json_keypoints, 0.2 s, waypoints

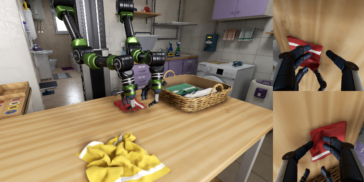R 586 -36 916, -37 14 -92, -93 1 38, 23, tips 0 -21 145, 12 20 147, -12 20 147. L 613 75 924, -37 -13 -92, 93 0 -37, 40, tips 0 29 145, 12 -28 147, -12 -28 147. Base. Camera 1190 -361 1263, -79 49 -36, 53 85 0
{"right": {"points": [630.8, -52.5, 1025.7, 606.2, -35.9, 907.4, 566.0, -35.6, 923.8], "thumb": [0.0, -20.7, 145.4], "index": [11.5, 19.8, 146.8], "middle": [-11.5, 19.7, 146.8]}, "left": {"points": [657.8, 90.7, 1034.2, 640.9, 74.5, 912.8, 585.7, 74.6, 935.1], "thumb": [0.0, 29.0, 145.3], "index": [11.5, -27.8, 146.7], "middle": [-11.5, -27.6, 146.6]}, "base": [0.0, 0.0, 0.000]}

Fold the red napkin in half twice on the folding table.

{"right": {"points": [640.3, -52.2, 1021.6, 605.8, -35.5, 907.4, 585.7, -35.3, 915.5], "thumb": [0.0, -9.9, 145.4], "index": [11.5, 7.6, 146.9], "middle": [-11.5, 7.4, 146.9]}, "left": {"points": [656.9, 90.9, 1034.4, 641.4, 74.0, 912.8, 584.9, 74.3, 935.1], "thumb": [0.0, 29.8, 145.6], "index": [11.5, -27.7, 146.7], "middle": [-11.5, -28.7, 146.2]}, "base": [0.4, -0.8, 0.000]}
